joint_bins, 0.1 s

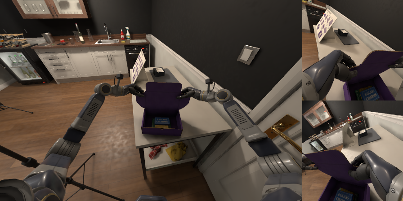R joints 49 64 -65 75 97 -50 28, 632 -142 198, 0 87 -50, 100 -1 -1, 3, tips 15 38 125, 21 56 126, 4 56 126, -12 55 122, -28 58 109. L joints 35 58 -49 77 75 -59 37, 635 84 203, -1 -82 -57, -100 1 0, 8, tips 15 -35 124, 21 -58 126, 4 -59 126, -13 -60 121, -27 -61 109. Torso joints 542. Base. Head 3 40. Camera 119 4 593, 76 4 -65, 5 -100 0

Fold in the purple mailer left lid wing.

128 128 128 128 128 128 129 0 128 128 128 128 128 128 128 128 128 128 128 128 128 126 128 128 128 128 128 128 128 128 0 128 127 128 128 130 128 128 130 128 128 129 128 128 129 128 128 128 128 128 128 128
